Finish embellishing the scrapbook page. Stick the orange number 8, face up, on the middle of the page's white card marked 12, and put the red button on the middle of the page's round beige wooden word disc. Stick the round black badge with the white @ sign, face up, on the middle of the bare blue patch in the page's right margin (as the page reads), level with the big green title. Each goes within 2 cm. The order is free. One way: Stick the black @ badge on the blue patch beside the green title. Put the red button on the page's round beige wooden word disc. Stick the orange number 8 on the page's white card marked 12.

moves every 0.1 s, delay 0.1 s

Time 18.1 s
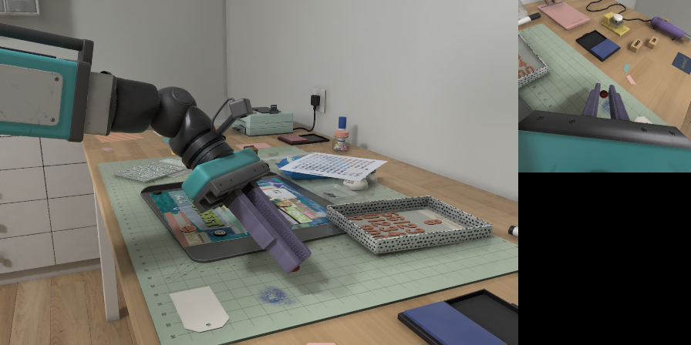C515 R514573394564566461448500415020e449522407

R509489525500494499500
R512489540500490500500
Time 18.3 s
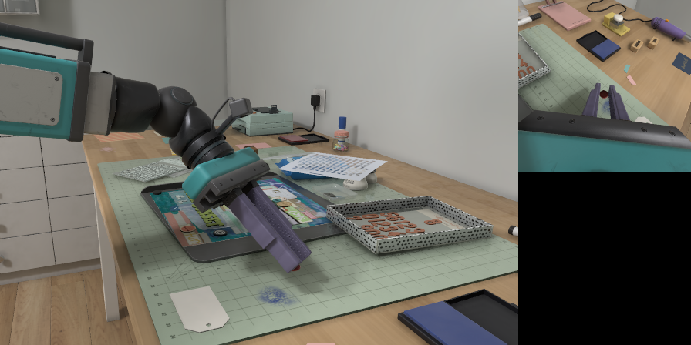C515 R514573395565566462449500414020e449521408

R513494550500488500500
R513498555500487499500
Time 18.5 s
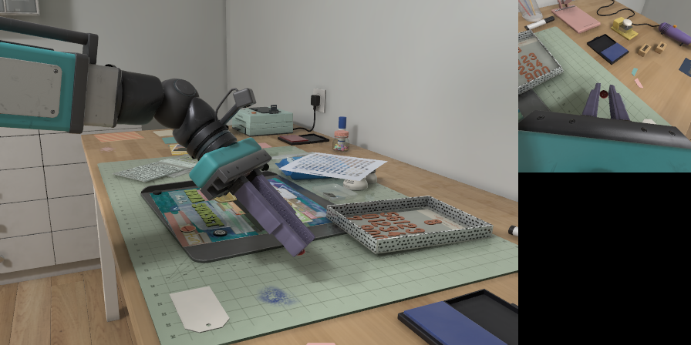C515 R517570403567566466455500411020e450519412

R511499558500486499500
R508500558500486499500
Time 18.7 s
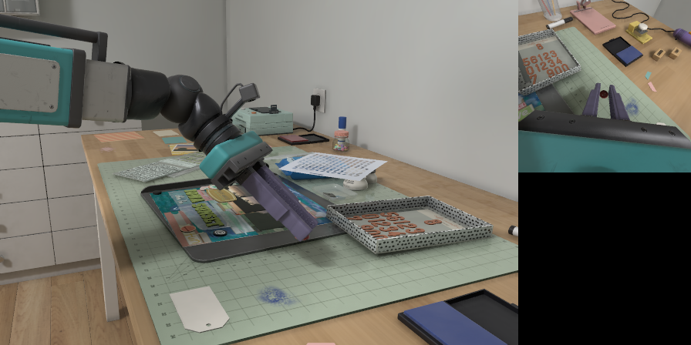C515 R520570415570566472463500407020e452519419

R506500558500486499500
R504500558500486500500
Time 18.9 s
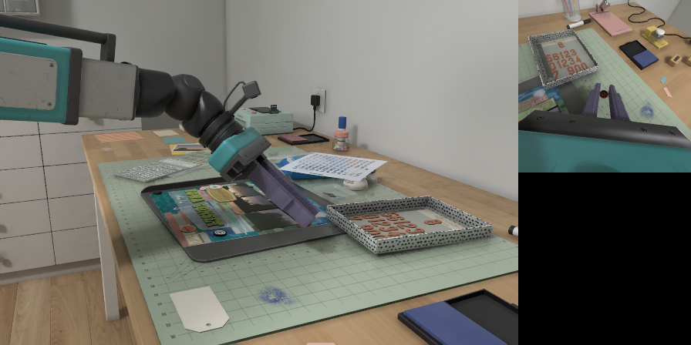C515 R522569427573565479473500404020e452520425

R502500557500486500500
R499500558501486499500
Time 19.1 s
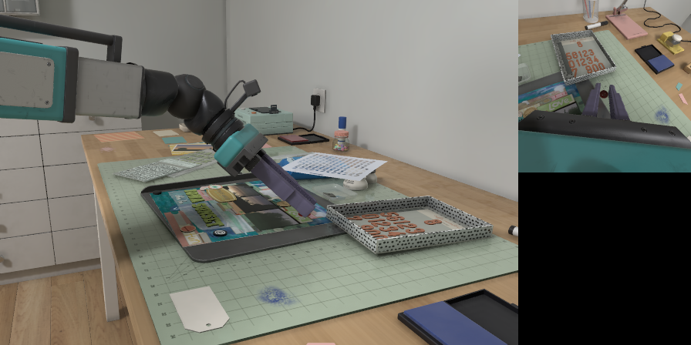C515 R523569439575565486482499402020e452520432

R497500558501486499500
R495502557501487500500
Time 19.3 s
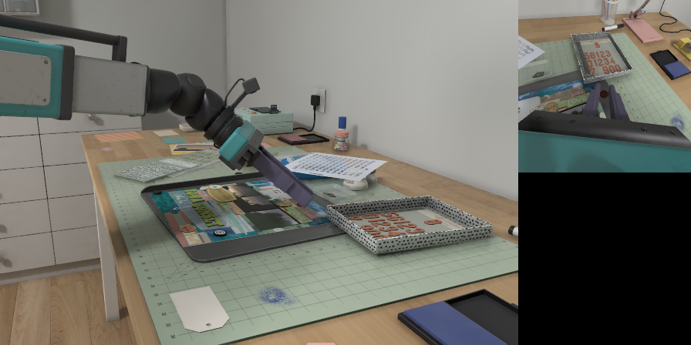C515 R523569451576564494492500400020e452520438

R494505556500487500500
R492512551500488499500
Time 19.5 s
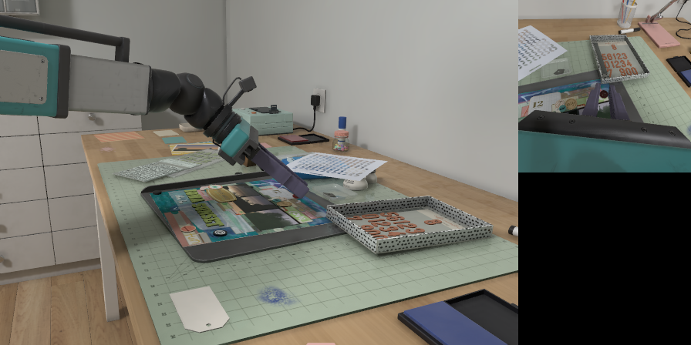C515 R522570463577564501501500400020e452521444

R490518543501489499500
R492521527501493500500
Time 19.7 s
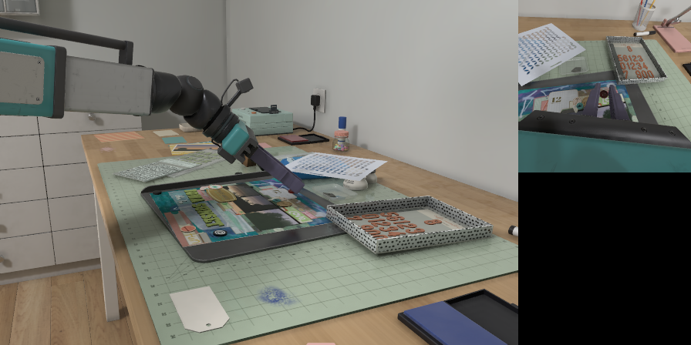C515 R520572475577564507510499401020e451523451

R494520512500496500500
R497514503
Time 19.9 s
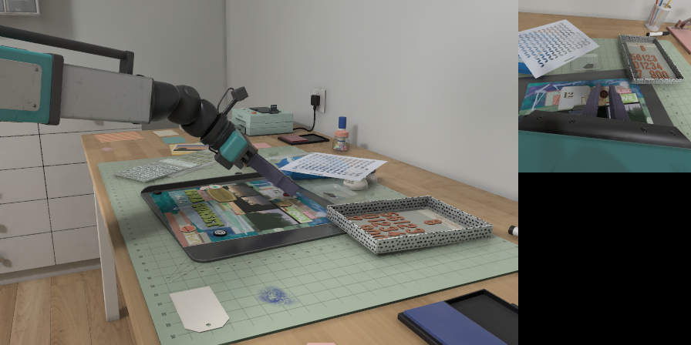C515 R518576481576563512516500401020e449527454

R499506500500500500510
R500502499500500501506
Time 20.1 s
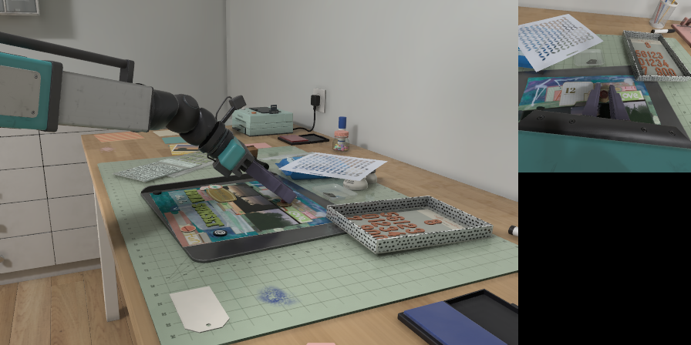C515 R517580482576563513517500401020e449530454

hold
hold
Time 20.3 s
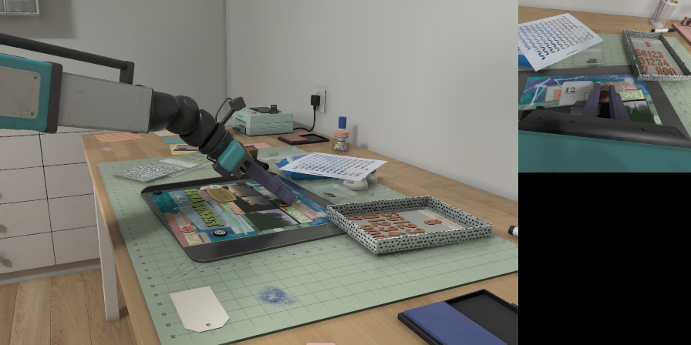C515 R517580482576564513517500401020e449530454

hold
hold
